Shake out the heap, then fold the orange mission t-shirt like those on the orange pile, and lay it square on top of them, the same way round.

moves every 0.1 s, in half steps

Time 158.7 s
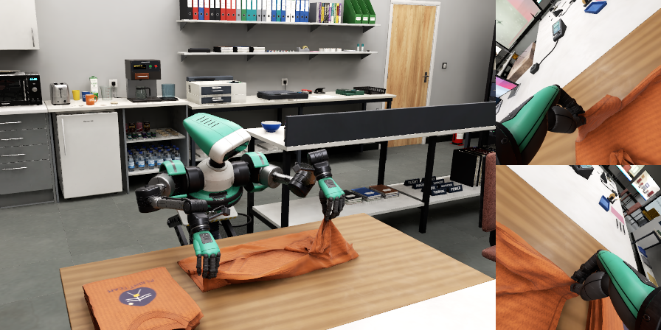C515 R472686597500600500543500410001t514535625i522550625m504552627r488548621l472549609e406651682 L573656654500600500457500590000t516461625i521449626m506452626r487453622l472451609e558655746

hold
hold
hold
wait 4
R491494509496500498500 L486510536496500498500
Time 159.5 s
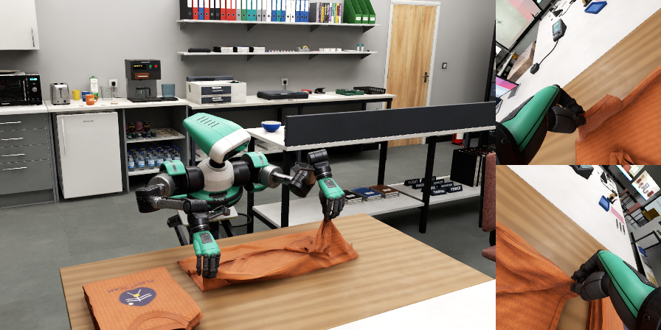C515 R472686597500600500543500410001t514535625i522550625m504552627r488548621l472549609e406651682 L573656654500600500457500590000t516461625i521449626m506452626r487453622l472451609e558655747

R482492518493500496500 L472524569493500496500
R478494525491500495500 L462546591493500496500
R480502526491500495500 L459560589493500496500
R482516527491500495500 L458576586493500496500
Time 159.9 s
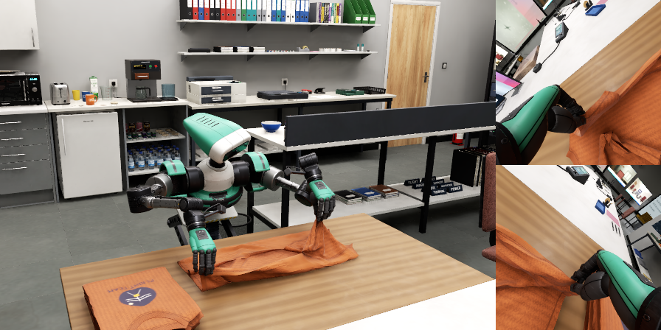C515 R468685601502600494543494410001t514535625i522550626m504552627r488548621l472549609e396652683 L566664669503600494457507590000t516461625i521449626m506452626r487453622l472451609e568671758

R484524528491500495500 L459582585492500498500
R487526529491500495500 L460582583492500498500
R490526529491500495500 L462578579493500496500e523556591
R492528525493500496500 L463570571493500496500
